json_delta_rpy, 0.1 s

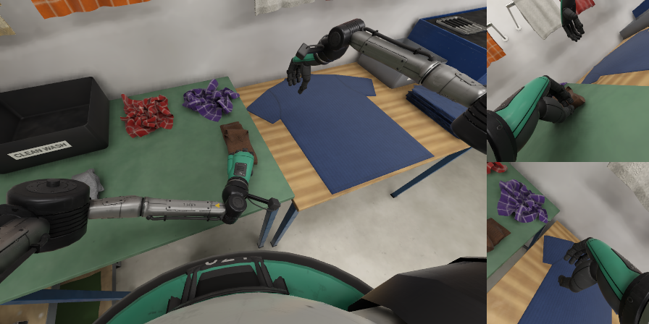R 636 -279 1024, 0 0 -100, 96 28 0, 34, tips 15 22 124, 21 72 125, 4 71 125, -12 72 121, -27 74 109. L 447 -83 880, 61 -17 -77, -74 22 -63, 0, tips 15 -41 123, 21 -57 125, 4 -55 125, -12 -51 122, -28 -53 109. Base. Head -9 54. Camera 80 -11 1423, 56 -9 -83, -15 -99 0

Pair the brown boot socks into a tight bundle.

{"left": {"position": {"x": 0.8, "y": -0.1, "z": 2.8}, "rotation": {"roll": 0.2, "pitch": 1.0, "yaw": 0.5}}}
